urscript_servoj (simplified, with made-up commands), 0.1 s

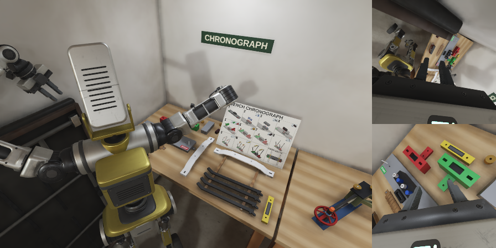R joints 5 112 -48 119 11 -7 -79, 387 -448 99, 67 8 -74, -4 -99 -15, 65. L joints -15 130 60 98 148 -92 91, 330 181 503, 15 -38 -91, 64 -66 38, 26. Torso joints 432. Base. Camera -547 -18 886, 72 -34 -61, -43 -90 -1
right: servoj([0.0844, 1.9573, -0.8405, 2.0714, 0.1892, -0.1159, -1.3759])
right: rq_move(105)
left: servoj([-0.2671, 2.2720, 1.0518, 1.7191, 2.5777, -1.5979, 1.5947])
left: rq_move(194)
set_torso([0.432])
set_base([0.000, 0.000, 0.0000])

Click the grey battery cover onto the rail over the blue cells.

right: servoj([-0.1092, 2.0563, -0.7193, 2.0541, 0.3774, -0.2422, -1.2407])
left: servoj([-0.2665, 2.2734, 1.0527, 1.7169, 2.5791, -1.5992, 1.5946])
